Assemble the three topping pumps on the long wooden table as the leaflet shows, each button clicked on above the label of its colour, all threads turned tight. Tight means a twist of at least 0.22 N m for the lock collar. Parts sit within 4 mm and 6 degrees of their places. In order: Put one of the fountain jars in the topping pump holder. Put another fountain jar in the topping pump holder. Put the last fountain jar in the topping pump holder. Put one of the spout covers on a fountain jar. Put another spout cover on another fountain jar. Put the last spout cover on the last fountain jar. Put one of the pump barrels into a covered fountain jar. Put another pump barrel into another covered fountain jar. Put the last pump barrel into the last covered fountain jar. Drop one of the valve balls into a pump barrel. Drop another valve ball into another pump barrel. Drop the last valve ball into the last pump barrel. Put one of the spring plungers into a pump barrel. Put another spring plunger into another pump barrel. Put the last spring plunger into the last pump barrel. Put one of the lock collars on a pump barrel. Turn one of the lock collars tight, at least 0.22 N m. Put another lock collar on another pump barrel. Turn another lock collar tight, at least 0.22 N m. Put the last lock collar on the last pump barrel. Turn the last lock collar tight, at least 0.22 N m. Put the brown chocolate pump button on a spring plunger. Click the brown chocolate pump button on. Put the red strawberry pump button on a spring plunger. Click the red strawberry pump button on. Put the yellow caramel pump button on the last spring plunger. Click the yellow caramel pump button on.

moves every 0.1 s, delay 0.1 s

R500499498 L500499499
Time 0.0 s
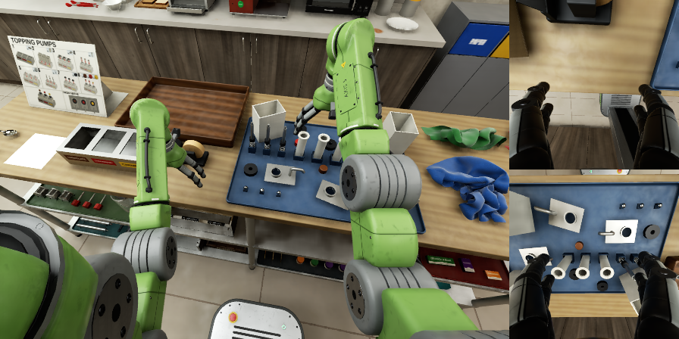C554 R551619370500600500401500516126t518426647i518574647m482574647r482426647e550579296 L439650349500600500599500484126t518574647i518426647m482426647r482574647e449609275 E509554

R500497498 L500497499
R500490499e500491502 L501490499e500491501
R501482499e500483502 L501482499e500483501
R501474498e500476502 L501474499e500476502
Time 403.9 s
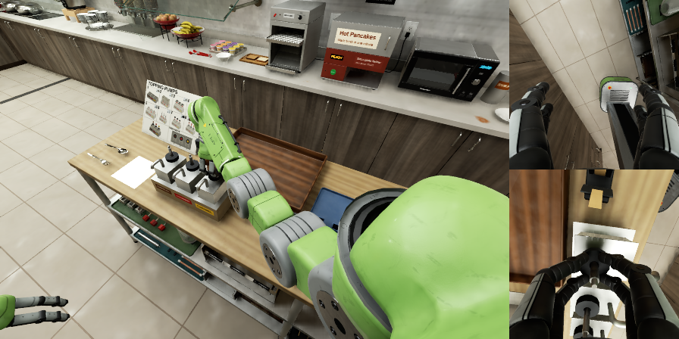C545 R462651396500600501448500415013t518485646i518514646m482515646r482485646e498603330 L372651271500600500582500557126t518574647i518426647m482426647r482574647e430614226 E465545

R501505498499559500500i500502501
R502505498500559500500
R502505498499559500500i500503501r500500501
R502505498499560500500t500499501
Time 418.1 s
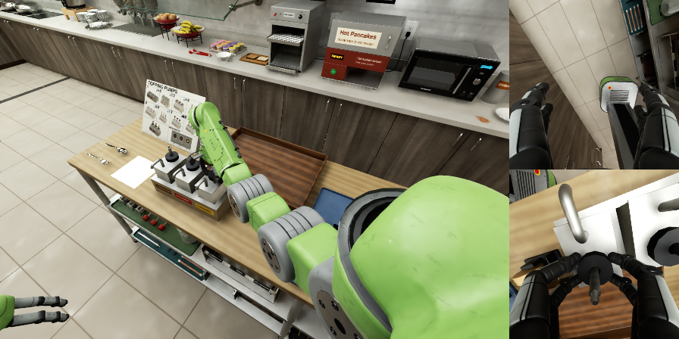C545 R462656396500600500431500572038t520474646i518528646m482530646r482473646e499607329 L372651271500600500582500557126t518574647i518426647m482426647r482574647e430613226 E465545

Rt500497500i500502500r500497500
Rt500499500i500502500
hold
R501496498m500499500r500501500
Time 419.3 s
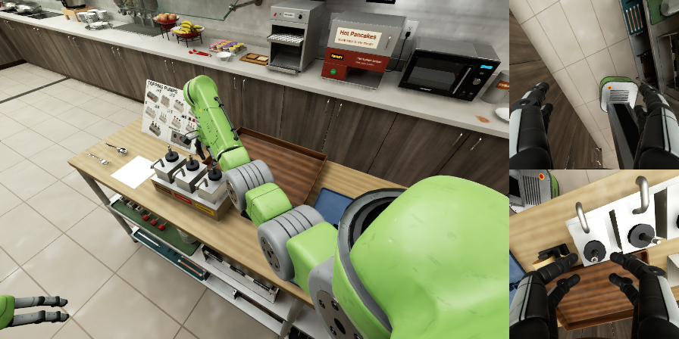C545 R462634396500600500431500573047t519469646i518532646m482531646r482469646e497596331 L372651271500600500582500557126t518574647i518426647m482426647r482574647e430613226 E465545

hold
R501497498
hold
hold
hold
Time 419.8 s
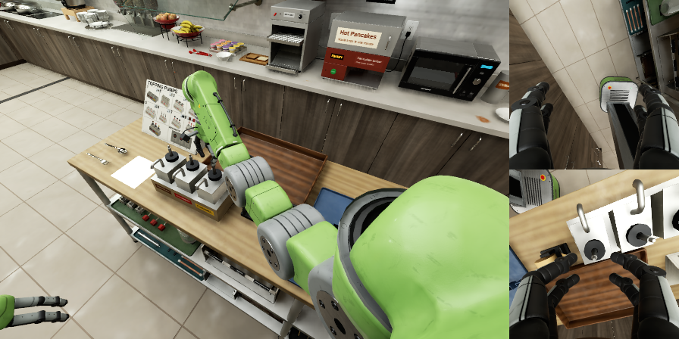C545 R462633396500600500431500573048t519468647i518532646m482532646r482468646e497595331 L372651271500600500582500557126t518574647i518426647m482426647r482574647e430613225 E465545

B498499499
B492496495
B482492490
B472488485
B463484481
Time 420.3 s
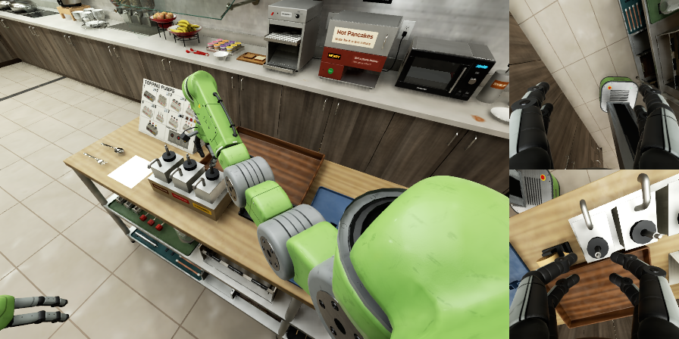C545 R463634395501600499431501573048t519468647i518532646m482532646r482468646e502595329 L373652270500600500582500557126t518574647i518426647m482426647r482574647e435613223 E465545

B455480476
B448478473
B442476469
B438474467
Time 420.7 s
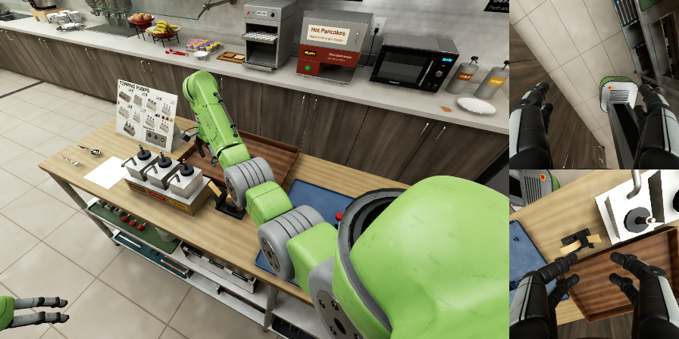C545 R462633395500600500432500573048t519468647i518532646m482532646r482468646e502595329 L373651270500600500582500557126t518574647i518426647m482426647r482574647e434613224 E465545

B435472465
B433472464
B433472464
B435473465
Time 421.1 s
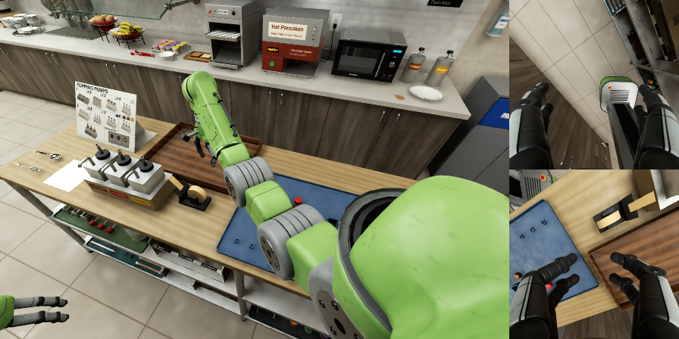C545 R462633395500600500432500573048t519468647i518532646m482532646r482468646e502595329 L372651270500600500582500557126t518574647i518426647m482426647r482574647e434613224 E465545

B437473466
B441475468
B448478472
B455481476
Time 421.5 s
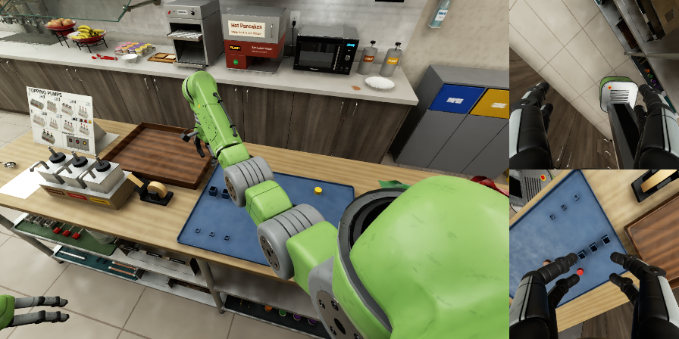C545 R462633396500600500431500573048t519468647i518532646m482532646r482468646e499595331 L372651271499600500582500557126t518574647i518426647m482426647r482574647e431614225 E465545

B462483480
B471487484
B480491489
B490496494
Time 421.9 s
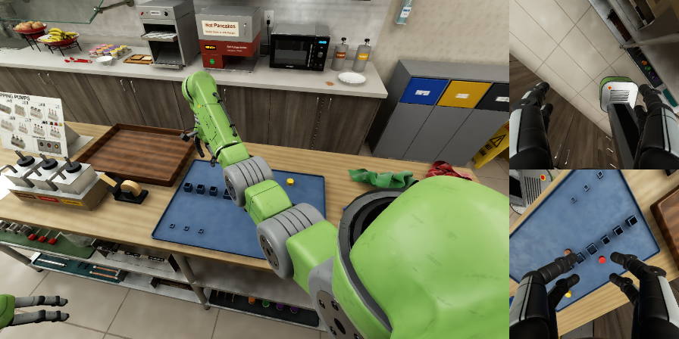C545 R461633396500600500431500573048t519468647i518532646m482532646r482468646e497595332 L371651271499600500582500557126t518574647i518426647m482426647r482574647e429614226 E465545

hold
hold
hold
hold
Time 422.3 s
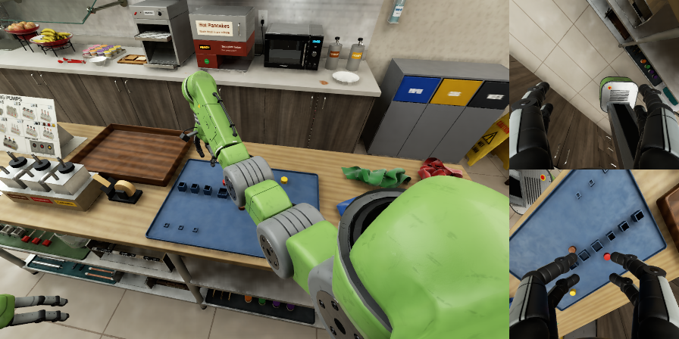C545 R462634396500600500431500573048t519468647i518532646m482532646r482468646e497595332 L372651271500600500582500557126t518574647i518426647m482426647r482574647e430614226 E465545

hold
hold
hold
hold
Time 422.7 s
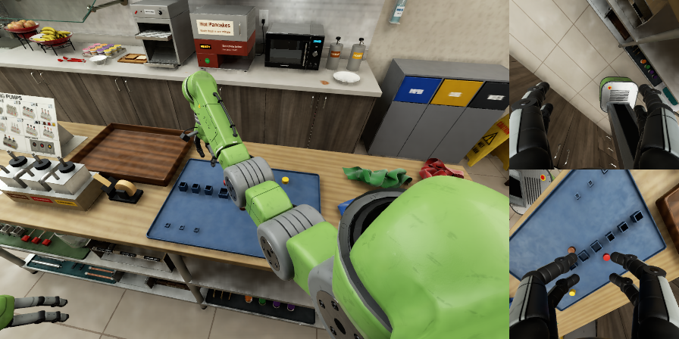C545 R462633396500600500432500573048t519468647i518532646m482532646r482468646e497596331 L372651270500600500582500557126t518574647i518426647m482426647r482574647e430613225 E465545

hold
hold
R504499497500489500500t500501500i500499500m500499500
R508499494500476500500t500505499i500494499m500494499r500506499
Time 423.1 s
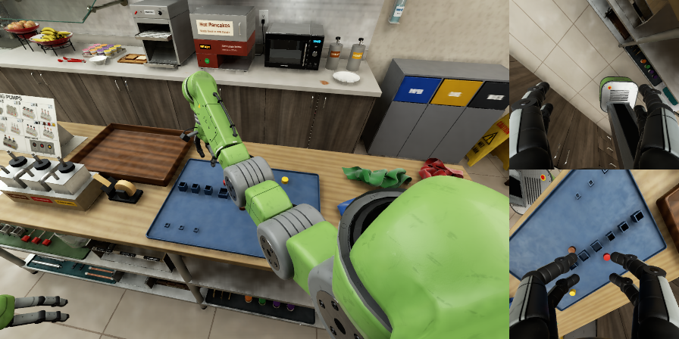C545 R462633396500600500431500572048t519468647i518532646m482532646r482468646e498595331 L372651271500600500582500557126t518574647i518426647m482426647r482574647e430613225 E465545

R511499492500464500500t500501500i500499500m500499500r500501500
R512498491500458500500t500503500i500495500m500495500r500505500
R513499492500455500500t500498501i500502501m500502501r500499501
R513500492500454500500t500499500
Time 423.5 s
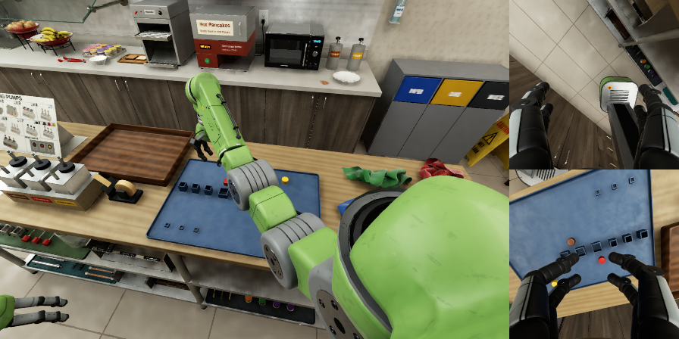C545 R466633393500600500404500528041t519471646i518528646m482528646r482472646e500596328 L372651271500600500582500557126t518574647i518426647m482426647r482574647e430613225 E465545

R512500492500453500500
R511499492500454500500i500501500
R512499492500454500500r500499500
R512499492500454500500
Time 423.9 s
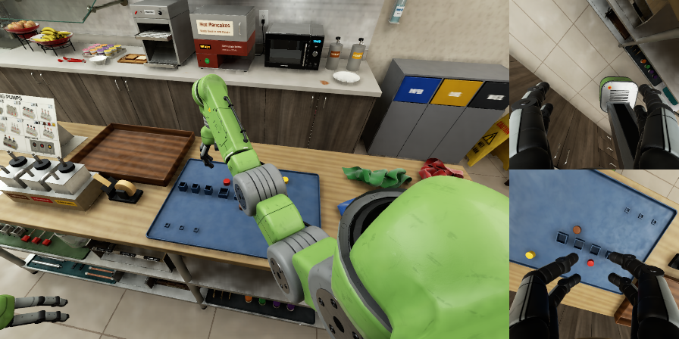C545 R471633390500600500407500463045t519470646i518530647m482530647r482470647e504595324 L372651271500600500582500557126t518574647i518426647m482426647r482574647e430613225 E465545

R512499492500454499500
R511499493500454499500
R511499493500453500500
R511500493500453500500
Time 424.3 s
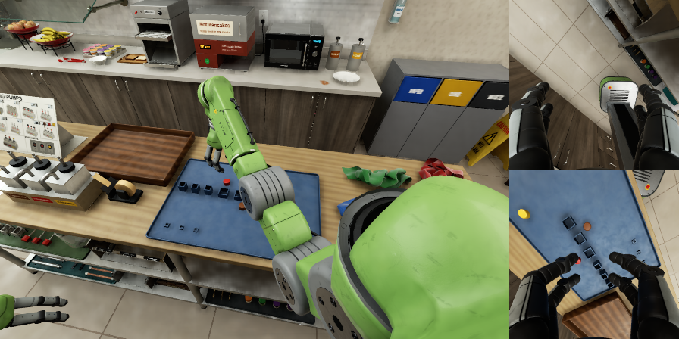C545 R475633388500600500449500414045t519470646i518530647m482530647r482470647e507592320 L372651271500600500582500557126t518574647i518426647m482426647r482574647e430613226 E465545

R511500493500454500500
R511499493500454499500
R511499493500454499500e505496494
R510499492500453500500e505501495
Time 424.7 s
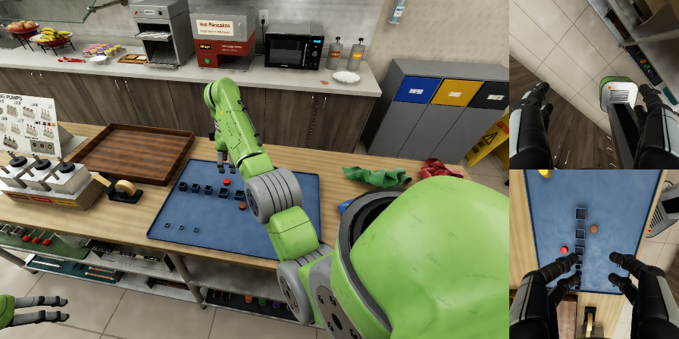C545 R479633386500600500513500401045t519470646i518530647m482530647r482470647e510590316 L372651271500600500582500557126t518574647i518426647m482426647r482574647e430613226 E465545

R510500493500454500500e505503496
R510503493500454500500e505503495
R511514494500453500500e505507494
R510527494500456500500e506514493
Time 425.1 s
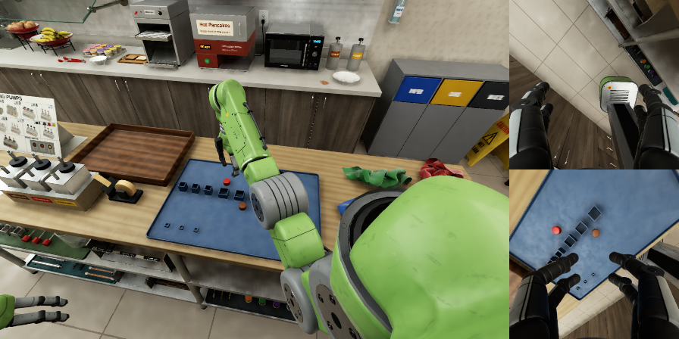C545 R483634383500600500571501429045t519470646i518530647m482530647r482470647e513592314 L372651271500600500582500557126t518574647i518426647m482426647r482574647e430614226 E465545

R507545495500467500500
R505559496500479500500
R503564498500490500500
R501561499
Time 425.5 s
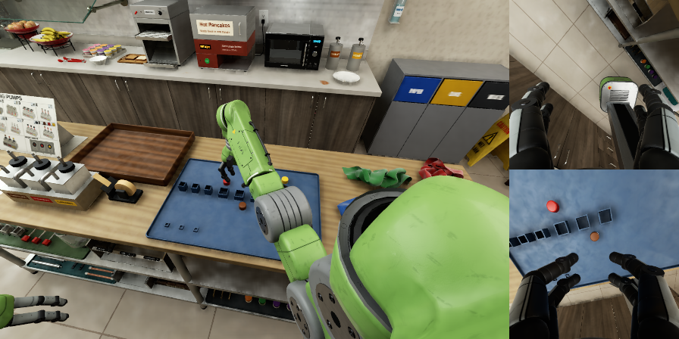C545 R486654382500600499594500465045t519470646i518530647m482530647r482470647e515603311 L372651271500600500582500557126t518574647i518426647m482426647r482574647e430613226 E465545

R500551499
R500537499501501500500
R500523498
R500513499
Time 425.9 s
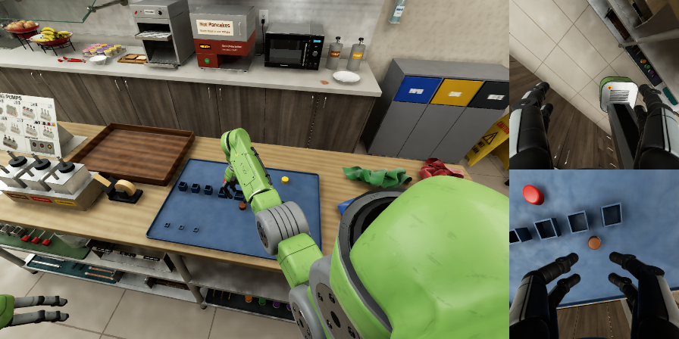C545 R486673382500600499594499466045t519470646i518530647m482530647r482470647e515612310 L372651271500600500582500557126t518574647i518426647m482426647r482574647e430613225 E465545

R500506499e500508500 Le499499501
hold
hold
hold
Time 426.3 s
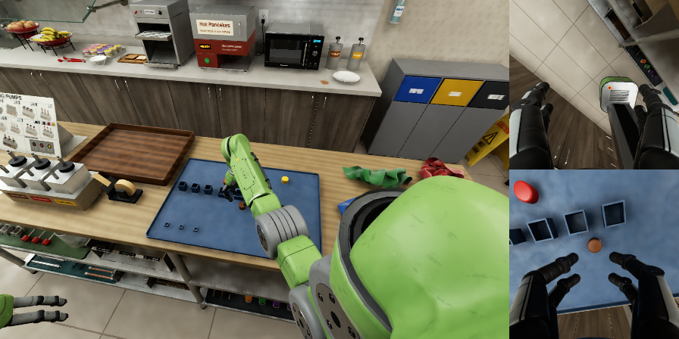C545 R486675382500600500594500465045t519470646i518530647m482530647r482470647e515613310 L372650271500600500582500557126t518574647i518426647m482426647r482574647e430612226 E465545

hold
R502511498e500499500
R502524498
R502533498
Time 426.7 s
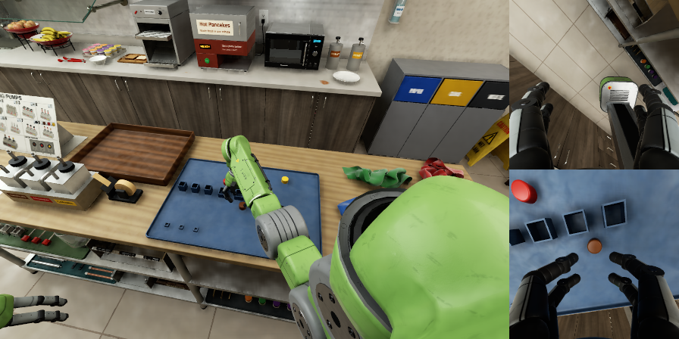C545 R486680382500600499594500465045t519470646i518530647m482530647r482470647e515614310 L372651271500600500582500557126t518574647i518426647m482426647r482574647e430613226 E465545

R501532499
R501525499
R501517499
R501510499
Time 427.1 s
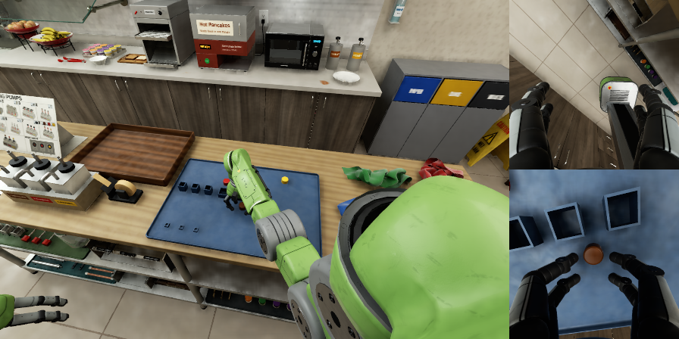C545 R486691381500600499594500465045t519470646i518530647m482530647r482470647e515618310 L372651271500600500582500557126t518574647i518426647m482426647r482574647e430613225 E465545

R500505499
R500501499
R500500499
hold
hold
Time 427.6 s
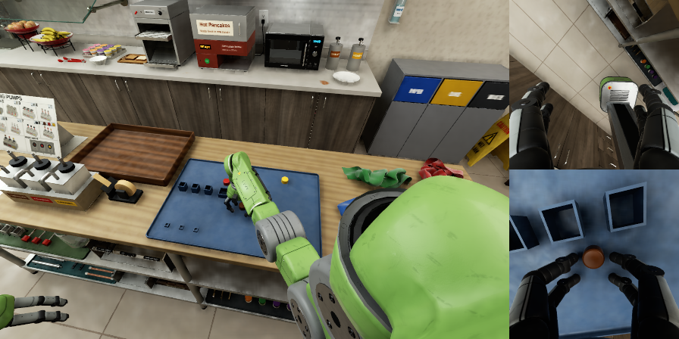C545 R486693382500600500594500465045t519470646i518530647m482530647r482470647e515619311 L372651271500600500582500557126t518574647i518426647m482426647r482574647e430613226 E465545

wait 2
Rt500502500i500497500m500497500r500503500
Rt500508500i500491500m500491500r500508500
Rt500512500i500488500m500488500r500512500
Rt500503500i500494499m500494499r500505499
Rt500510497i500484495m500484495r500516495
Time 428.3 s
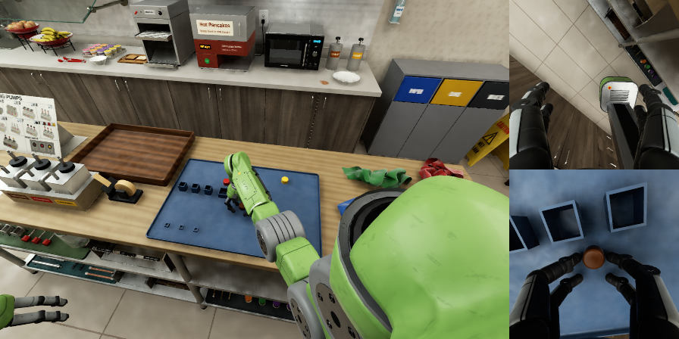C545 R486693382500600500594500465029t519478647i518523647m482522647r482478647e515619311 L372651271500600500582500557126t518574647i518426647m482426647r482574647e430613226 E465545

Rt500518492i500472487m500474488r500526488
Rt500524489i500468484m500471485r500530485
Ri500470485m500481490r500519490
R501497499t500525490i500469486m500484493r500516493
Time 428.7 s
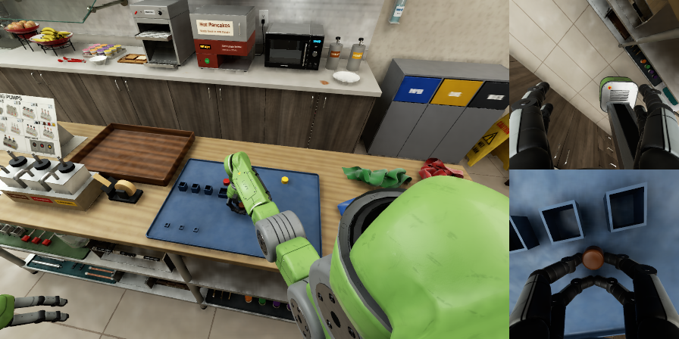C545 R486693381500600500594500465025t519479646i518520645m482505640r482495640e515619311 L372651271500600500582500557126t518574647i518426647m482426647r482574647e430613226 E465545

R501488499t500524490r500515493
R501476499
R501461499t500522491i500469486m500486492r500514493
R500450499t500520492i500471488m500488493r500512494
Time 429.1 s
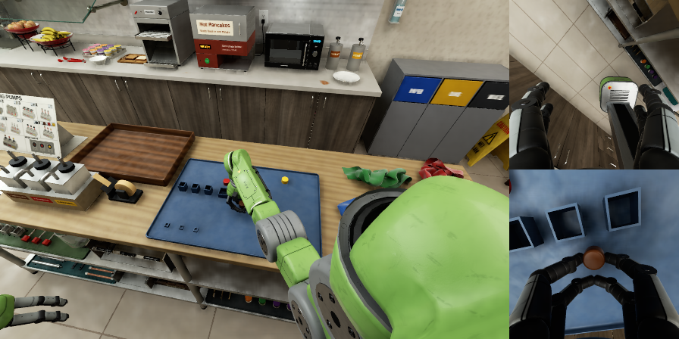C545 R486687381500600500594500465025t519480646i518520646m482505641r482494641e515616310 L372651271500600500582500557126t518574647i518426647m482426647r482574647e430613225 E465545

R500442499t500518493i500473489m500490495r500510495
R500439499t500518494i500475490m500491496r500509496
R501437499t500517494m500492496r500508496
R501437500i500476491r500508497
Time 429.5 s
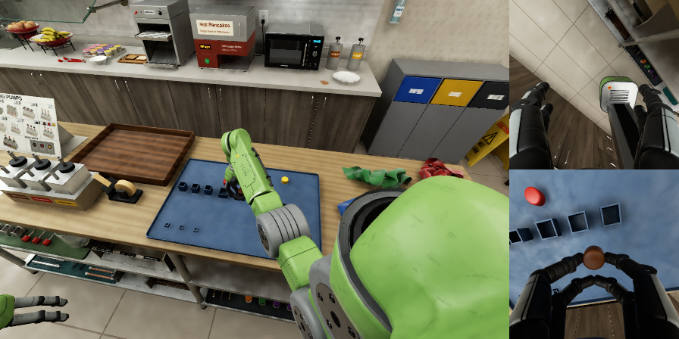C545 R486663382500600501594501465025t519479646i518521646m482505642r482494641e515607310 L372651271500600500582500557126t518574647i518426647m482426647r482574647e430613226 E465545

R500438500t500516494i500478492m500494497r500507497
R500442499t500515495i500479493m500495498r500505498
R501452499t499514495i500480493m500496498
R501463499i500481493m500496498r500504498
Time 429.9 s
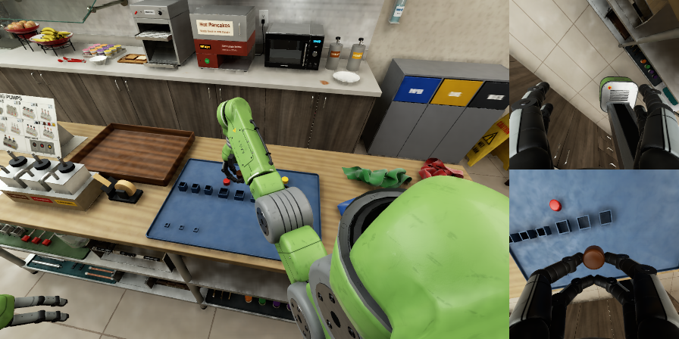C545 R486639382499600501594501465026t519479646i518521646m482506642r482494642e515593312 L372651271500600500582500557126t518574647i518426647m482426647r482574647e430613226 E465545

R501476499t500513496i500481494m500497499r500503499e497487505
R500484499i500482494e498494505
R500492499m500498499r500502499
Rt500512496i500483495
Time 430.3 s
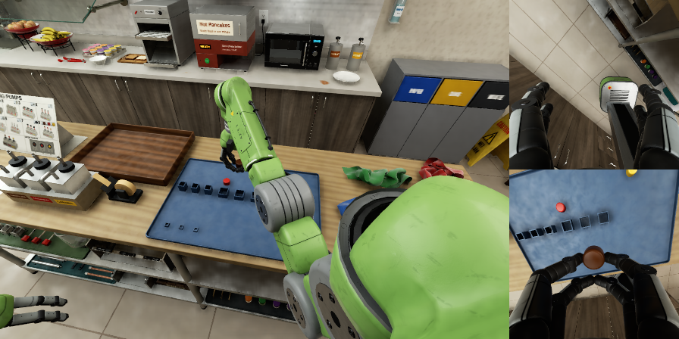C545 R486630382500600500594500465026t519479647i518521646m482506642r482493642e514589313 L372650271500600500582500557126t518574647i518426647m482426647r482574647e430613226 E465545

Rt500511496i500485495m500500499r500501500
Rt500510496i500486495r500499500
Rm500501500
hold
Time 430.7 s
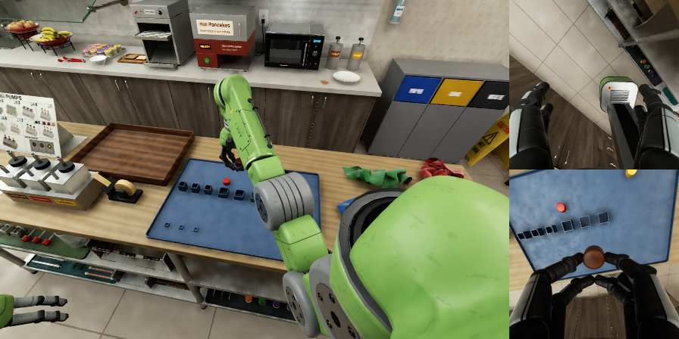C545 R486630382500600500594500465026t519479646i518521646m482507642r482493642e514589313 L372650271500600500582500557126t518574647i518426647m482426647r482574647e430613226 E465545

Rt500512496i500484495m500498499r500502499
Rt500514495i500481493m500495498r500505498
Rt500515495i500480493m500494498r500506498
B502502500
Rt500514495r500504498 B507506500
Ri500481493m500497498 B512510500
Rt500512496i500483494m500498499r500502499 B517515500
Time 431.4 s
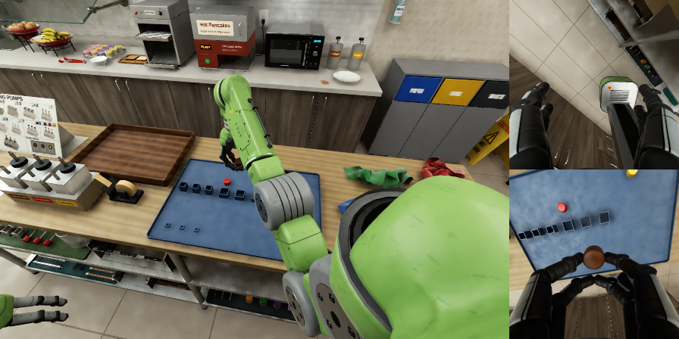C545 R485630382500600500594500465026t519479646i518521646m482506642r482493642e512589314 L371650271499600500582501557126t518574647i518426647m482426647r482574647e428613226 E465545

B522519500
Ri500484495m500498500r500501500 B528524500
B532527500
B536531500
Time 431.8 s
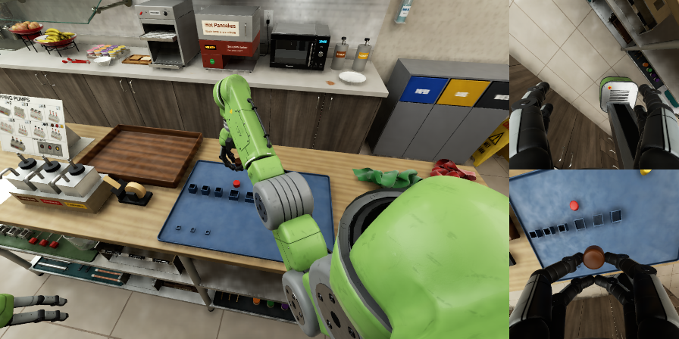C545 R485630382500600500594500465026t519479646i518521647m482507642r482493642e513589313 L372650271500600500582500557126t518574647i518426647m482426647r482574647e429613226 E465545

B540534500
Rt499511496i501485495m500500499r500501499 B544537500
B547540500
Rt500510497i501486496m500501500r500499500 B550543500
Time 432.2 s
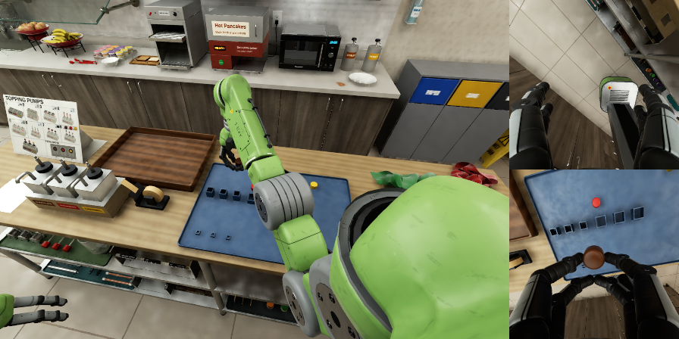C545 R486630382500600500594500465026t518479646i518521647m482507642r482493642e513589313 L372650271500600500582500557126t518574647i518426647m482426647r482574647e429613226 E465545

Rt500511496i501485495m500499500r500501500 B553545500
Rt500512496i501484495m500498500 B555547500
B557549500
B558550500
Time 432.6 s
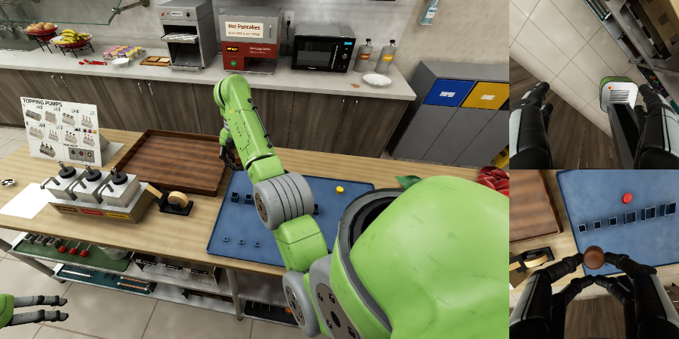C545 R486630382500600500594500465026t518479646i518521647m482507643r482492643e514589313 L372650271500600500582500557126t518574647i518426647m482426647r482574647e430613226 E465545

R501499498 B559550500
B559550500
Rt500510496i500486495m500500499r500500499 B559551500
Ri500486496m500501500 B558550500
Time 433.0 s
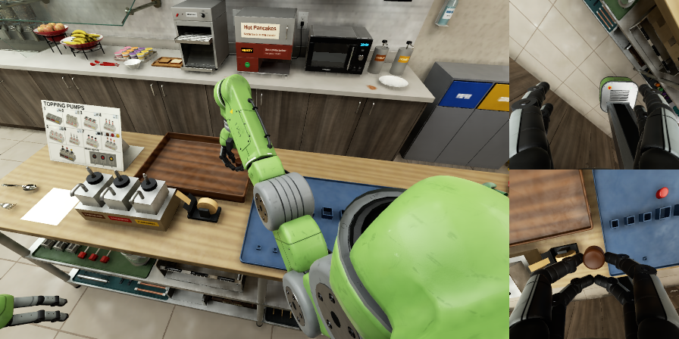C545 R486630382500600500594500465026t518479646i518521647m482507642r482492643e514589313 L372650271500600500582500557126t518574647i518426647m482426647r482574647e430613225 E465545

B558549500
Rt500512496i500484494m500498499r500502499 B556548500
Rt500514495i500480493m500495498r500505498 B554546500
Ri500479492m500494497r500506498 B552544500
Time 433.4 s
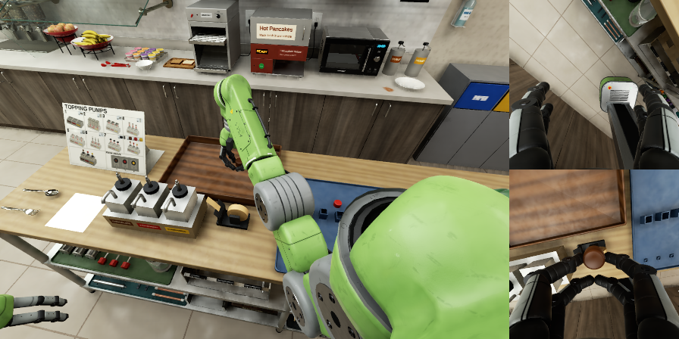C545 R486630381500600500594500465026t518479646i518521647m482507642r482493642e515589313 L372650271500600500582500557126t518574647i518426647m482426647r482574647e430613225 E465545

B549541500
B546540500
Ri500480493m500496498r500504498 B542536500
B538533500
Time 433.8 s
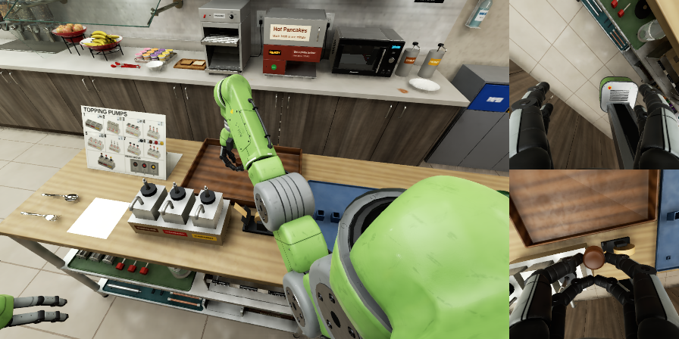C545 R486630381500600500594500465026t518479646i518521647m482506642r482494642e515589312 L372650270500600500582500557126t518574647i518426647m482426647r482574647e431613225 E465545

B534529500
Rt500513496i500481494m500497499r500503499 B530526500
B525521500
B520517500
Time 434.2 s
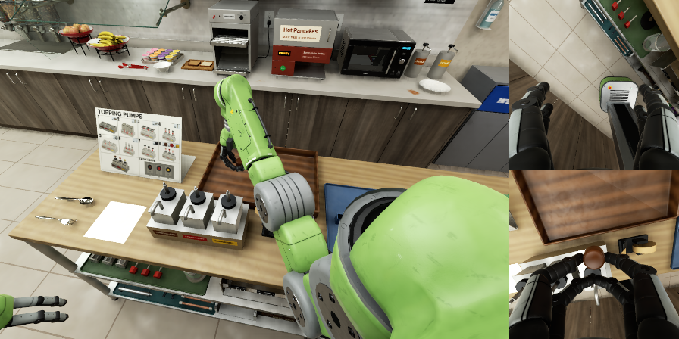C545 R487630381500600500594500465026t518479646i518521647m482506642r482493642e515589312 L373651270500600500582500557126t518574647i518426647m482426647r482574647e431613225 E465545

Ri500482494m500497499r500502500 B515513500
Rt500512496i500484494m500499499r500501500 B510508500
Rt500510496i500485495m500500499r500499500 B505504500
Ri500486495m500501500r500499500
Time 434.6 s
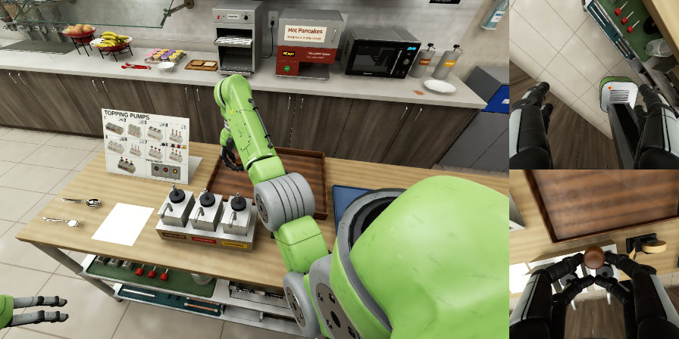C545 R487630381500600500594500465026t518479646i518521647m482507642r482493642e515589312 L373651270500600500582500557126t518574647i518426647m482426647r482574647e431613225 E465545

hold
Rt500511496i499484495m500499500r500502499
Rt500513495i499481493m500496498r500504498
Ri499481493m500495498r500505498
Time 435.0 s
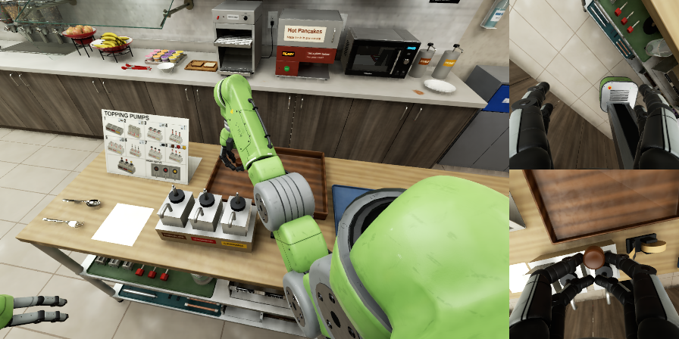C545 R486630382500600500594500465026t518479646i518521647m482507642r482493642e514589313 L372650271500600500582500557126t518574647i518426647m482426647r482574647e429613226 E465545

Ri499481493
Ri499481493
hold
hold
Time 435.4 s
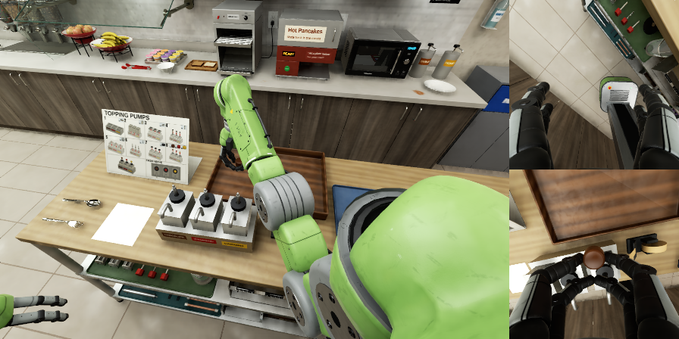C545 R486630381500600500594500465026t518479646i518521647m482506642r482493642e514589313 L372650271500600500582500557126t518574647i518426647m482426647r482574647e430613225 E465545

R492499497500511500500
R482499496500523500500
R471499495500533500500
R466499494501539500500
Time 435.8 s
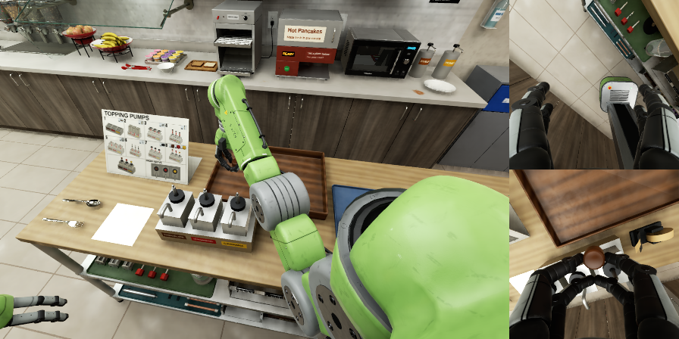C545 R479630381500600500581500441026t518479646i518521647m482506642r482493642e510590314 L372650271500600500582500557126t518574647i518426647m482426647r482574647e430613226 E465545

R463500493501543500500e480503505
R463499493500544500500e480499504
R463498492500545501500e479495503
R462499492501545501500e478496503
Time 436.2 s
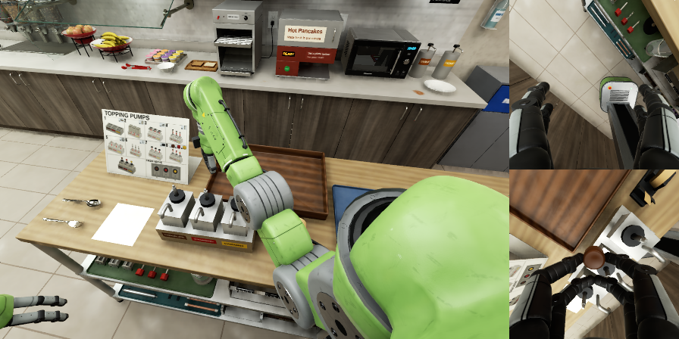C545 R464630378500600500532500405026t518479646i518521647m482506642r482493642e503590315 L372650271500600500582500557126t518574647i518426647m482426647r482574647e430613225 E465545

R461499493501544500500i499481494m500497499r500503499e476498505 Le499499501
R459499493500544500500i499481493e474498506 Le499498501
R458499493500544501500i499481493e474494506 Le499497501
R458499492501545501500i499481494
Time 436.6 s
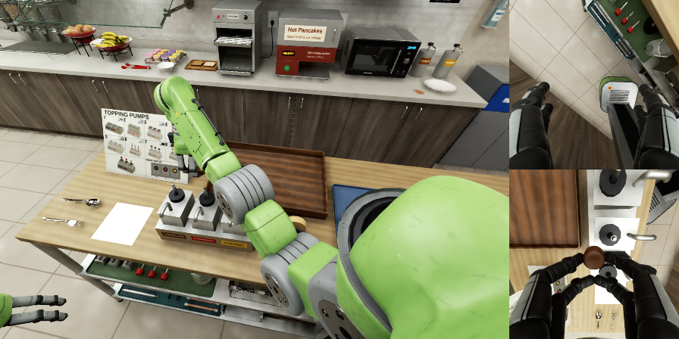C545 R447629376501600500470500404026t518479646i518521647m482506642r482493642e492587317 L372649271500600500582500557126t518574647i518426647m482426647r482574647e430611225 E465545

R460500492501543501500i499481494
R463501493501539501500i498482494
R472503495500530501500t500512496i498482493
R481505496500521501500i498482493r500502499
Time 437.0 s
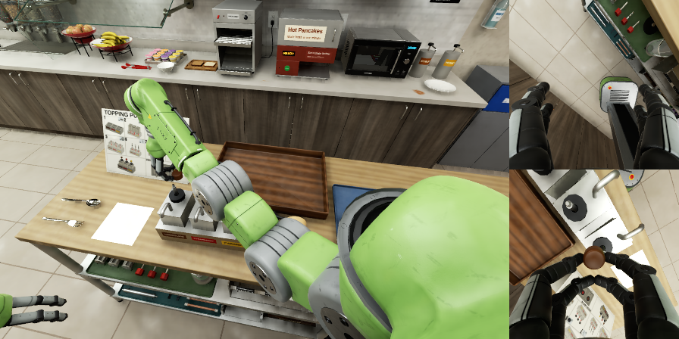C545 R432630373501600500426501433026t518479646i518521647m482506642r482493642e483588319 L372650271500600500582500557126t518574647i518426647m482426647r482574647e431611225 E465545

R492506498500511501500i498482493m500498499
R499505498501504501500i498482494
Ri498483494
R503500499i498483494
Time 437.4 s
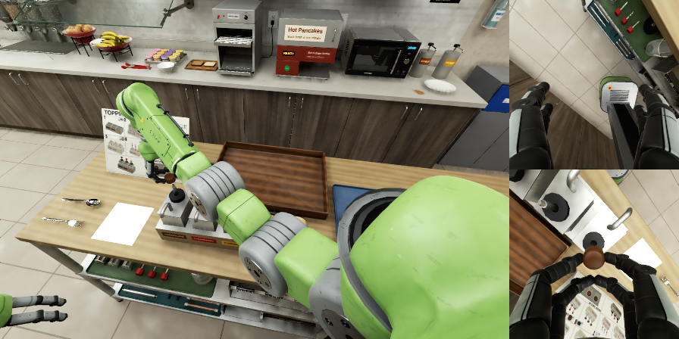C545 R429632373500600500419501441026t518479646i518521647m482506642r482493642e481589319 L372650271500600500582500557126t518574647i518426647m482426647r482574647e431611225 E465545

R502500499i498483494
Ri498483494
Ri498483494
Ri498483494
